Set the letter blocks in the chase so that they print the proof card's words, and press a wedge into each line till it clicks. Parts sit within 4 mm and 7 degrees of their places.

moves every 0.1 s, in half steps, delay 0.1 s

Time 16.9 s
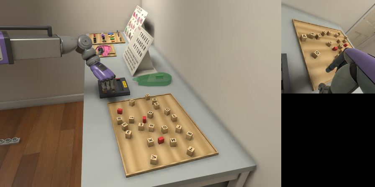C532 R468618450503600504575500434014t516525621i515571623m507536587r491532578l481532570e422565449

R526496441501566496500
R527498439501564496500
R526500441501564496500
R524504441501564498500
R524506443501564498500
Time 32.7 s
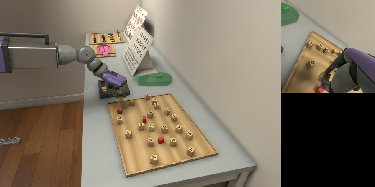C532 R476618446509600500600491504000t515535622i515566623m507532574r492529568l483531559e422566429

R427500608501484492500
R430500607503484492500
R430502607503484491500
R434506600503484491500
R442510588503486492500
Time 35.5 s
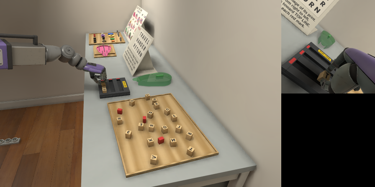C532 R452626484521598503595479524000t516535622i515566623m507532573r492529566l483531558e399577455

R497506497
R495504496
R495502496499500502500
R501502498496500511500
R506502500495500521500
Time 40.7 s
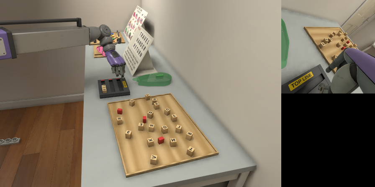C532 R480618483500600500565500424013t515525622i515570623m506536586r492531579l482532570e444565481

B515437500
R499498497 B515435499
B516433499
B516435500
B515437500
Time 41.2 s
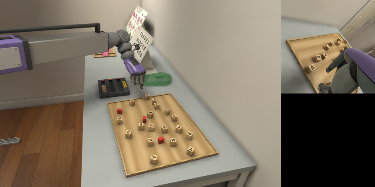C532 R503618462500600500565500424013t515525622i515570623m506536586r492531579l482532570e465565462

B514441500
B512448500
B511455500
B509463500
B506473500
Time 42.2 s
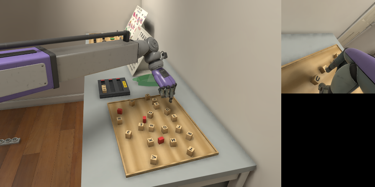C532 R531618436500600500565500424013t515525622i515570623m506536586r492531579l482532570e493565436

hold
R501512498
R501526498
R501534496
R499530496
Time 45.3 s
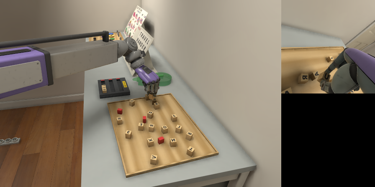C532 R512618448505600497583494444000t515533622i516564622m507533574r492529568l484531559e470566441

R383496576498456493500
R385498577498456493500
R382500578498456493500
R382500578500456494500
R382500578500456494500
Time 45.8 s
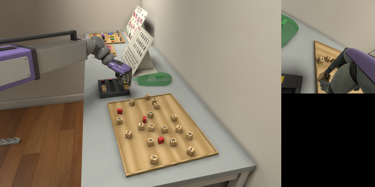C532 R479618470514599498598486485000t515533622i516564622m507533574r492529567l484531559e432568449

R388502574503458492500
R396506568502460494500
R415512556502466494500
R440520539501476496500
R466520520503486499500
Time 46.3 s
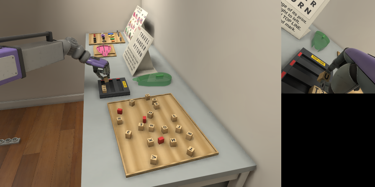C532 R455620487520598503597480516000t515533622i516564622m507533574r492529567l484531559e413571453

R487510508
hold
hold
hold
hold
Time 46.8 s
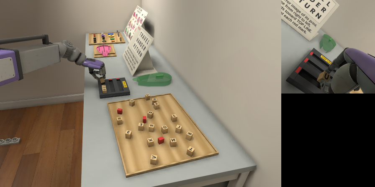C532 R450622490520598505595479522000t515533622i516564622m507533574r492529567l484531559e409574453

R503502499499500502500
R503508499
R505510498497500501500
R505510498
R503508499497500501500
R501508498
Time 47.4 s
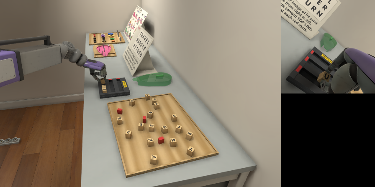C532 R451625490519598504596481522000t515533622i516564622m507533574r492529567l484531559e411576454

R501508498
R501510498
R499508497
R499506497
R497502497
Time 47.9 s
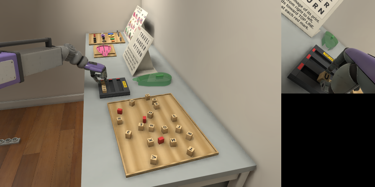C532 R451628490519598503596481522000t515533622i516564622m507533574r492529567l484531559e411578454

R494500498499500502500
R499500497499500510500
R506504500495500521500
R510506501493500525500
R510506501494500523500
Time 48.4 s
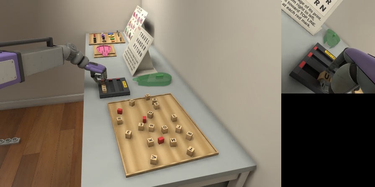C532 R451629490512599501597488523000t515534622i515564622m507533574r492529567l484531559e413577455

R508504496497500516500
R505502491
hold
R502500494
R501500498
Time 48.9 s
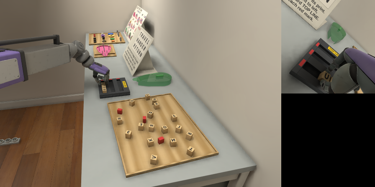C532 R452630489500600498597500523000t515533622i515564622m507533574r492529567l484531559e419575456

hold
hold
hold
Rt501504499i501495500
Rt500501500i500499500r500500499
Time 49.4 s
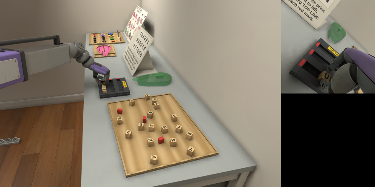C532 R452631489500600498597500523000t515533622i515564622m507533574r492529567l484531559e419575456

Rt500499500i500501500r500500501
Rr499500500
Rt500499500i500501500r500500499
Rt500499500i500501500r500500499
Rt500498500i500502500
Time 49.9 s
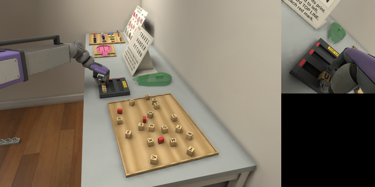C532 R452631489500600498597500523003t515531622i515566623m507533574r492529568l484531559e419575456

Rt500499500i500501500
Rt500497500i500502500m500501503r500501503l500500502
Rt500496500i500503500m500500506l500499505
Rm500500507l499501508
Rm499501506r499501503l499501506
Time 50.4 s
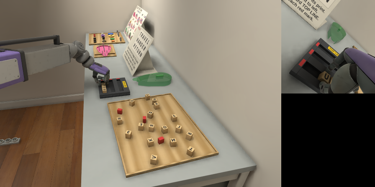C532 R452631489500600498597500523009t515527622i516569623m507533579r492529571l483530563e419575456

R499488496500498500500i499500500m499501505r499501503l500501504
R502466494500494500500r499501503l500501502
R513452481500482500500m500501503r500501503l500501502
R528454461500464500500m500501502r500501503l500501502
R542464440502448501500m500501502l500501502
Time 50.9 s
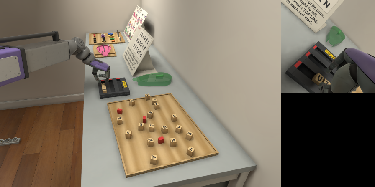C532 R455623486500600498593500536010t515527622i515569623m506534585r492531576l482532568e423569449

R549474430502438501500m500501502l500501502
R552482427502434501500m500502502r500500501l500501502
R554486428502434501500
R554488428502434501500
R555490426500434500500
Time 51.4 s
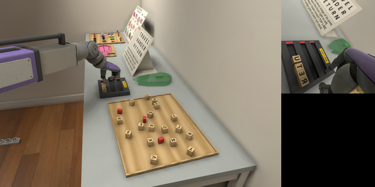C532 R468619468501600499559500581011t515527622i515569623m506536587r492531578l482533570e442565422

R555492426500434500500
R555494426501434503500
R552496427501434503500
R553496425499434502500
R554498428499434502500
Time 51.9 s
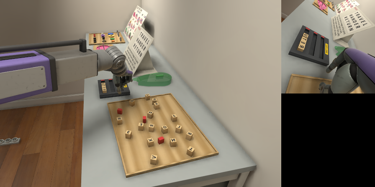C532 R482618449501600500504500600011t515527622i515569623m506537587r492531578l482533570e467564403

R554502428499434502500
R555504426499432502500
R553506425499432502500
R553508425497432501500
R552512427497434501500
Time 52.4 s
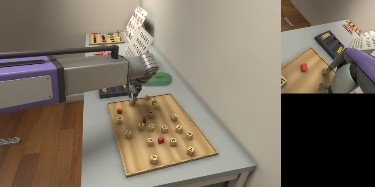C532 R495619433501600501452499588011t515527622i515569623m506537587r492531578l482533570e488565395

R552514427497434503500
R554514428495434502500
R552514427496434501500
R549516432496438501500
R541514442496448501500
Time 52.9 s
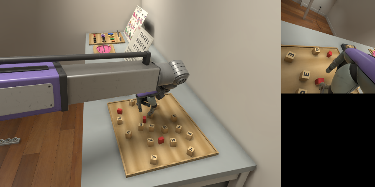C532 R509623415501600501412500547011t515527622i515569623m506537587r492531578l482533570e511568392

R532510456496460501500
R520506471497474501500
R510502484497486501500
hold
hold
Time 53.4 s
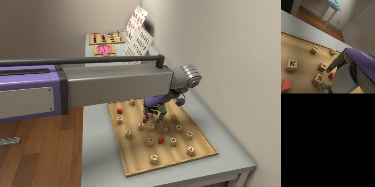C532 R515625407500600500403500523011t515527622i515569623m506537587r492531578l482533570e521571392

hold
R498498499
hold
R496498499
hold
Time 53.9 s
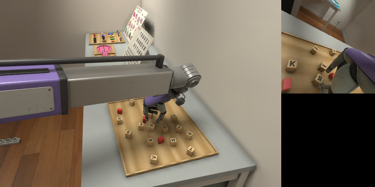C532 R515625407500600500403500523011t515527622i515569623m506537587r492531578l482533570e521571392

R498498499
hold
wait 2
R498518493501504498500t500504500i500498500l500500501
R497536490501506498500t500506500i500496500
R496534492i500495500
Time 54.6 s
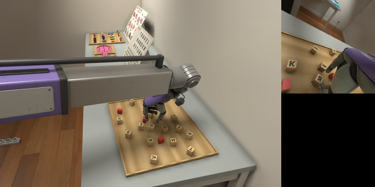C532 R515628407500600500403500524009t515528622i515568623m506537587r492531578l482533570e520574391

R498518495t500505500i501495500
R499508497t500505500i501495500
Rt500502499i500498500
Rt501506497i501494499m500499497r500499497l501499498
Rt502508497i501493499m500498496r500499496l502499496
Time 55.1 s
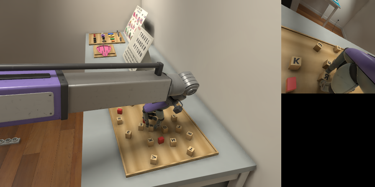C532 R514632406500600500403500525003t515532623i516564623m506537587r492531578l482533570e520577391

Rt501509497i501492498m500498496r500499496
Rm500498496r500499496l502499496
Rm500498496r500499496l501499496
Rm500498496r500499496
Rm500499496r500499496l501500497
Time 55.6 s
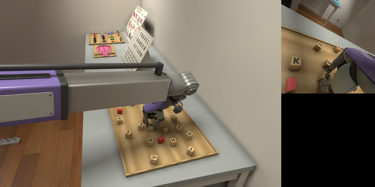C532 R514632406500600500403500525001t515533622i516563622m506534581r492530573l483531564e520577391

R499484497m500499496r500499496l501500497
R499460497m500499496r500499496
R490442511500512500500
R474440533501532503500m500500497r500500497l500501499
R459454553501550504500
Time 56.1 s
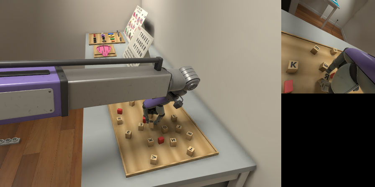C532 R514625407500600500404500528000t515533622i516563622m507532576r492528569l484530560e519571391

R452472566502560505500
R445486574505566504500m500500498r500500497
R443492575505568504500
R443494575505568504500
R442496577508566503500
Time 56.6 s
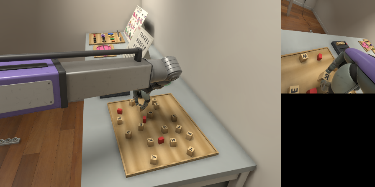C532 R500618426497600502435496576000t515533622i516563622m507533573r492529566l483531559e499566393

R443496575508566503500
R443496575508568501500
R443498575508568501500
R443498575507566498500
R442498577507568498500
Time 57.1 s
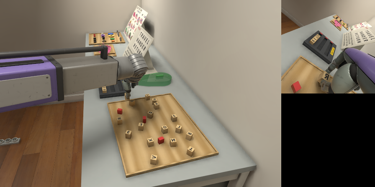C532 R485618447498600508489492599000t515533622i516563622m507533573r492529566l483531559e471566400

R441500575507568498500
R440500577508568496500
R440500577506566496500
R439498579506566496500
R441498579506566494500
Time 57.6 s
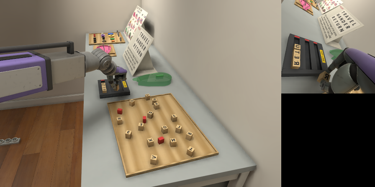C532 R470618467505599511547488587000t515533622i516563622m507533573r492529566l483531559e441568416

R441498579506566494500
R441500579504566493500
R444502578504566493500
R450504574503562492500
R458510560503552492500
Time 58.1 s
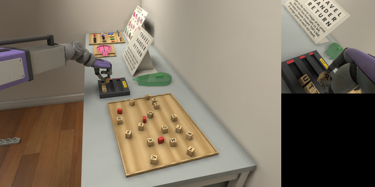C532 R455619487515598509587482546000t515533622i516563622m507533573r492529566l483531559e416571445

R468518544502538494500
R481518525501524496500
hold
hold
hold
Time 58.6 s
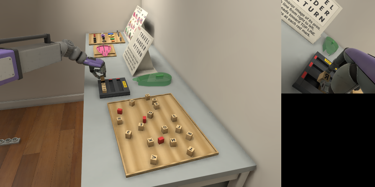C532 R450623495520598506595479523000t515533622i516563622m507533573r492529566l483531559e409574457

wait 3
R501498496
hold
R501498498
hold
R501498498
R501500496500502500500
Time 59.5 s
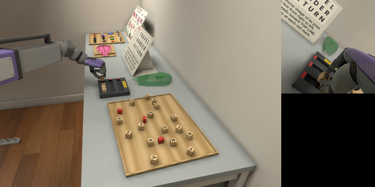C532 R450623495520598506595479524000t515533622i516563622m507533573r492529566l483531559e409575457

R501504496
R499508496498502499500
R500510494498502499500
R502508494498504499500
R502508494
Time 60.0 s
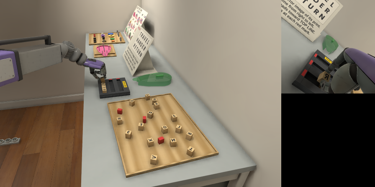C532 R450625494521598504595479522000t515533622i516563622m507533573r492529566l483531559e409577458

R499508496
R499510497
R499508497
R499506497
R497504497
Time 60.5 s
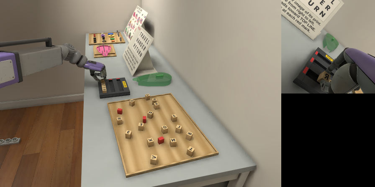C532 R450628494521598504595479521000t515533622i516563622m507533573r492529566l483531559e409579458

R495502496
R499502497499500508500
R504502499496500518500
R508504501494500523500t502507498i501492499r499501498
R510506501493500525500
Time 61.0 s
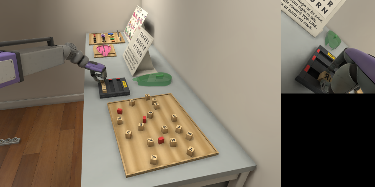C532 R450629494511599501597489522000t515533622i515564622m507533573r492529566l483531559e413577459

R509504499495500520500
R506502494499500510500
R503500491
R500502494
hold
